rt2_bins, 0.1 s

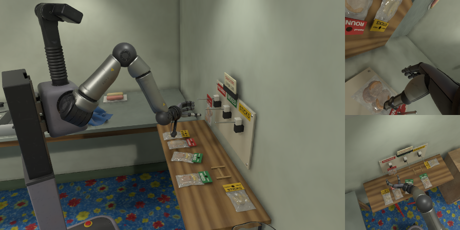R 580 -216 174, 96 -25 -13, 25 97 0, 79, tips 13 -6 104, 17 85 106, 3 86 105, -11 86 102. Base. Camera -91 -1182 688, 45 79 -41, 86 -50 -2

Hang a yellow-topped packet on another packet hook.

0 128 132 124 133 142 129 3 128 128 128 128 128 128 128 128 128 128 128 128 128 128 128
